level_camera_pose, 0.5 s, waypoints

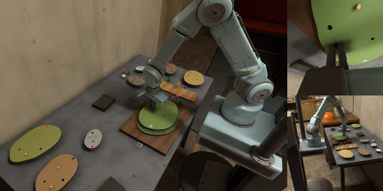R 69 586 633, 2 100 -2, 69 -3 -72, 7. Base. Camera 1445, 3 64 77, 100 -5 0
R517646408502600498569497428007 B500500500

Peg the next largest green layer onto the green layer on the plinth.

R517648408502600497569497428000
